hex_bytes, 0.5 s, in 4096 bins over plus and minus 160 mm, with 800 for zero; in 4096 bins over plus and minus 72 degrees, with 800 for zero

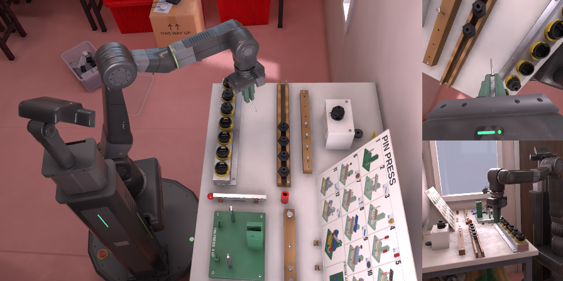R 13 1043 878, 4 100 -5, -84 1 -54, 9. Base. Camera 1155, -9 82 56, 99 11 0

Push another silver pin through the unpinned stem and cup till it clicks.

50BB637B28D5A6550CFF4800800800
